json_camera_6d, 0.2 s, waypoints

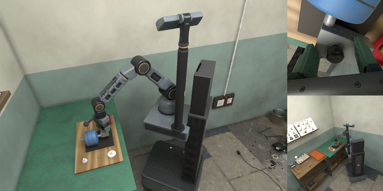R -258 208 1182, 5 83 56, -77 -33 55, 62. Base. Camera 931, -6 -82 -56
{"arm": {"position": [-0.258, 0.208, 1.182], "rotation": [-0.641, 0.457, -0.617, -0.766, -0.330, 0.552], "gripper": 0.062}, "base": [0.000, 0.000, 0.000]}

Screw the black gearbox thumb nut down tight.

{"arm": {"position": [-0.256, 0.170, 1.159], "rotation": [-0.636, 0.460, -0.620, -0.770, -0.327, 0.548], "gripper": 0.062}, "base": [0.000, 0.000, 0.001]}
